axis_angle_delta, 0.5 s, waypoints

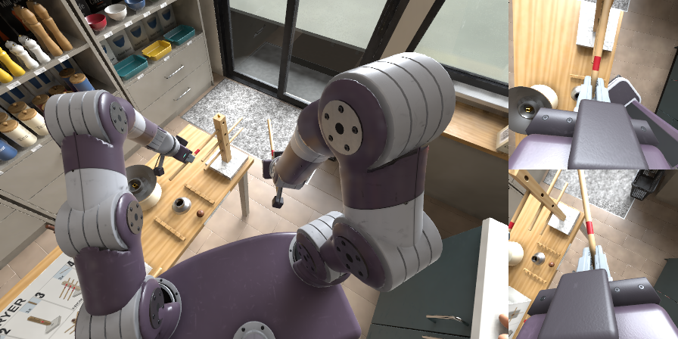R 349 -195 386, 58 -14 -80, -23 -97 0, 11. L 540 73 281, 24 -29 -93, -77 -64 0, 11. Base. Camera 8 -21 971, 50 -16 -85, -29 -96 0

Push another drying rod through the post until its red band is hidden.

right position: 0.0 0.0 0.0; gripper: 0.0
left position: 2.5 -3.2 0.2; rotation: -0.02 0.09 -1.00 0.5; gripper: 1.0
base: 0.0 0.0 0.0
